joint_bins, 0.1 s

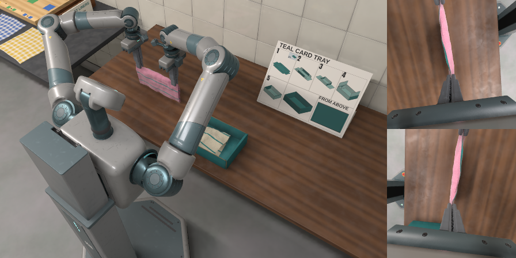R joints 125 0 -110 89 -53 72 165, 535 114 145, 0 3 -100, 100 3 1, 2. L joints 123 56 -108 112 110 -92 -36, 530 330 145, 0 -1 -100, -100 -3 0, 2. Torso joints 509. Base. Camera -333 -737 1257, 48 42 -77, 62 -78 -4

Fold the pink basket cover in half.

131 129 128 135 129 125 132 10 130 130 128 135 130 128 133 2 128 128 128 128
